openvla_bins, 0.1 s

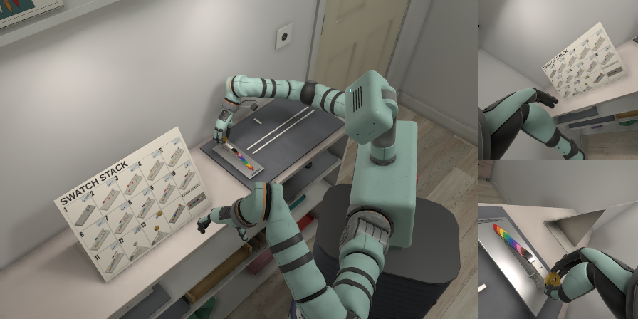R -57 -78 1561, -1 67 75, -63 57 -52, 21, tips 13 24 105, 20 57 105, 5 56 105. L -36 171 994, 0 67 75, 96 22 -19, 81, tips 13 10 103, 18 -89 104, 3 -90 105. Base. Camera 1184, 0 -67 -75

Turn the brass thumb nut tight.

128 128 128 128 138 139 14 128 127 128 128 128 128 128 128 128 128 128 128 128 128 128 255 128 128 128 128 128 128 128 128 128 128 128 128
